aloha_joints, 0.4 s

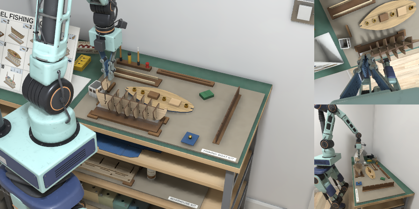R joints 1 12 20 129 -7 39 10, 368 104 972, 1 -1 -100, 24 -97 1, 3. Torso joints 378. Camera -630 -931 2017, 60 49 -64, 64 -77 0
[0.012, 0.205, 0.343, 2.258, -0.120, 0.688, 0.179, 0.02, 0.378]

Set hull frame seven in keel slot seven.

[0.000, 0.242, 0.353, 2.281, -0.134, 0.633, 0.153, 0.00, 0.378]
